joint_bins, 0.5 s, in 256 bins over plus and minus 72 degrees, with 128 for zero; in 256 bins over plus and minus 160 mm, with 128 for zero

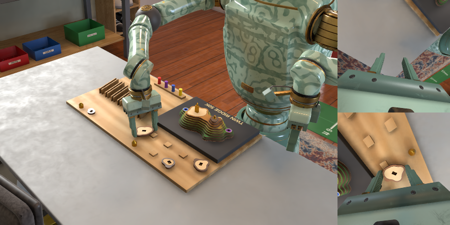R joints 92 12 -92 65 -121 92 -52, 595 -39 29, -2 12 -99, 98 -20 -4, 61. L joints 117 81 -102 129 127 -108 23, 397 353 144, 0 0 -100, -86 -52 0, 48. Torso joints 220. Base. Camera 1154 757 755, -53 -64 -56, -78 62 3

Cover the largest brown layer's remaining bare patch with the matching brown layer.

139 130 130 159 120 148 170 118 128 128 128 128 128 128 128 112 128 128 128 128
